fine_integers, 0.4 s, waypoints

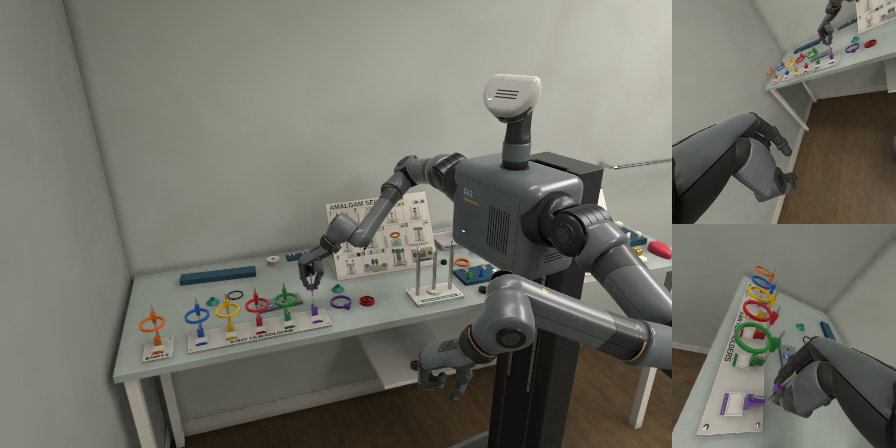R 445 -416 958, 5 9 -99, 82 -58 -1, 0, tips 17 36 123, 24 56 125, 6 45 63, -14 43 56. L 470 299 1108, 0 0 -100, -59 81 0, 13, tips 17 -26 123, 25 -67 125, 6 -44 75, -13 -41 67. Base. Camera 917 867 1754, -37 -84 -40, -91 42 -4
44495,-41584,95759,-27368,-14131,-1392,0,1730,3563,12342,2425,5557,12470,560,4490,6308,-1357,4286,5601,46953,29913,110822,9669,-29866,-49,1289,1681,-2595,12315,2531,-6677,12492,560,-4391,7463,-1313,-4052,6678,0,0,0

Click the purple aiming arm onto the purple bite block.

44551,-41584,95128,-27381,-14130,-1396,13,2334,5976,11379,2223,3231,11351,560,4498,6310,-1329,4136,5754,46945,29922,110800,9657,-29791,70,1257,1672,-2606,12314,2557,-6704,12493,560,-4362,7431,-1339,-4086,6517,0,0,-8
